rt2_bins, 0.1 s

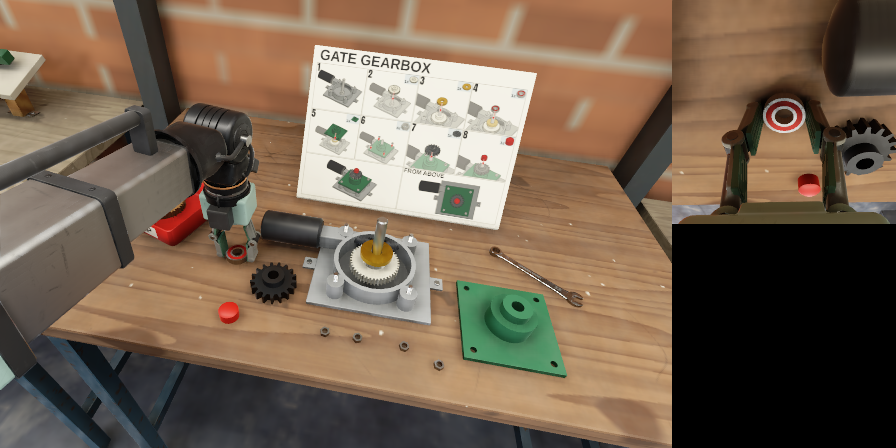R 643 233 17, 0 0 -100, 52 -86 0, 42. Base. Camera 384 -172 512, 59 44 -68, 64 -76 6

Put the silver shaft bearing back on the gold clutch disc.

0 128 128 129 128 128 128 180 128 128 128
